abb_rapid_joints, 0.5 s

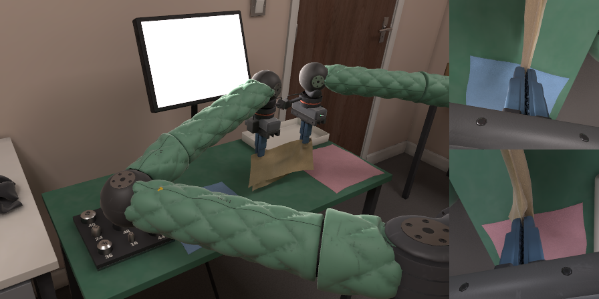R joints 94 21 -85 99 94 -95 -26, 738 76 158, 0 0 -100, 97 24 0, 3. L joints 83 53 -71 115 92 -104 -15, 695 250 158, 0 0 -100, -97 -24 0, 2. Torso joints 474. Base. Camera -249 696 727, 83 -29 -48, -31 -95 4
T_ROB_R: MoveAbsJ [94.0,21.4,-85.3,98.8,94.0,-95.2,-25.9], vmax, fine, tool0;
T_ROB_R: g_MoveTo 2.6;
T_ROB_L: MoveAbsJ [83.2,53.4,-71.2,115.2,91.5,-103.6,-15.0], vmax, fine, tool0;
T_ROB_L: g_MoveTo 2.2;
Set_torso [474.3];
Set_base [0.0,0.0,0.0];

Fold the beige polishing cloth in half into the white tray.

T_ROB_R: g_MoveTo 0.0;
T_ROB_L: g_MoveTo 0.3;
